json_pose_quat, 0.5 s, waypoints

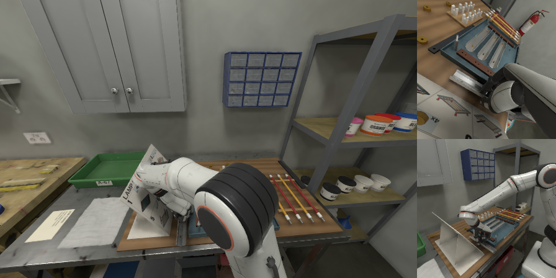R 473 260 42, 1 18 -98, -1 -98 -18, 1, tips 21 57 176, 34 78 178, 9 82 177, -14 57 93, -30 56 84. Base. Head -5 28. Camera 32 150 680, 88 -7 -46, -8 -100 0
{"arm": {"position": [0.473, 0.260, 0.042], "rotation": [0.090, -0.996, 0.003, -0.005], "gripper": 0.001, "thumb": [0.021, 0.057, 0.176], "index": [0.034, 0.078, 0.178], "middle": [0.009, 0.082, 0.177], "ring": [-0.014, 0.057, 0.093], "little": [-0.030, 0.056, 0.084]}, "base": [0.000, 0.000, 0.000], "head": [-0.082, 0.482]}

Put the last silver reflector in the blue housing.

{"arm": {"position": [0.467, 0.260, 0.093], "rotation": [0.089, -0.993, -0.075, 0.003], "gripper": 0.000, "thumb": [0.022, 0.063, 0.175], "index": [0.033, 0.074, 0.177], "middle": [0.009, 0.079, 0.176], "ring": [-0.014, 0.058, 0.088], "little": [-0.030, 0.056, 0.081]}, "base": [0.000, 0.000, 0.001]}
